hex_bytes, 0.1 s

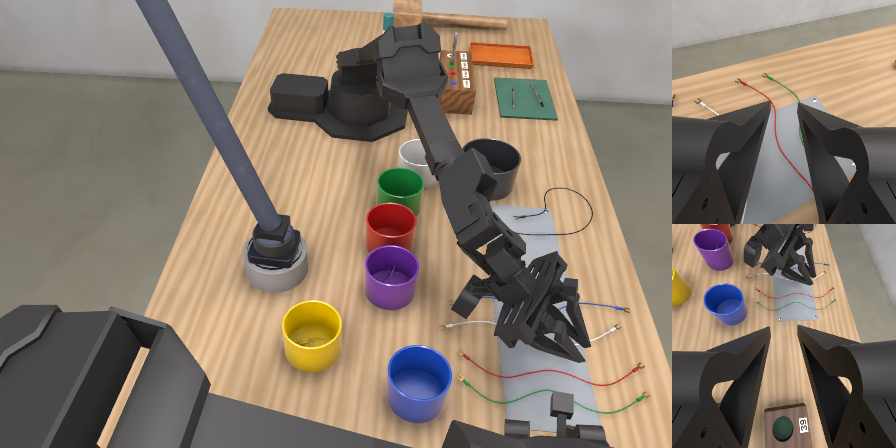R 191 513 248, 23 70 68, 97 -16 -16, 25. L 307 634 423, 65 62 -43, -53 -2 -84, 25. Camera 706, 0 70 72, 100 0 0

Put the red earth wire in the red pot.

800800800800800800A077947E780E8467987DCA08
